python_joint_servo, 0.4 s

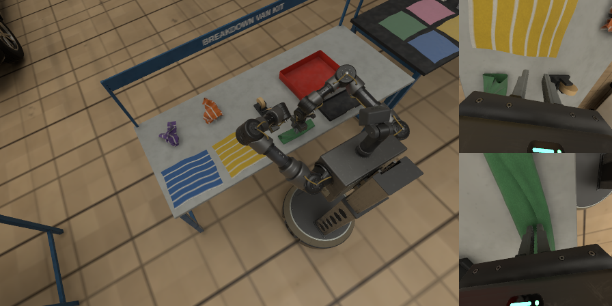R joints 109 -4 -109 102 -66 14 108, 440 19 35, 0 0 -100, -100 4 0, 8. L joints 127 29 -117 125 -67 0 93, 514 207 146, 37 1 -93, 93 1 37, 28. Torso joints 605. Base. Camera -134 696 1407, 43 -15 -89, -48 -87 -9
right.servo_j([1.898, -0.066, -1.904, 1.781, -1.153, 0.248, 1.884])
right.gripper.move(0.008)
left.servo_j([2.223, 0.505, -2.041, 2.178, -1.168, 0.007, 1.625])
left.gripper.move(0.028)
torso.move(0.605)
base.move(0.000, 0.000, 0.000)

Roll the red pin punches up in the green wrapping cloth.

right.servo_j([1.925, -0.065, -1.878, 1.810, -1.172, 0.267, 1.912])
right.gripper.move(0.009)
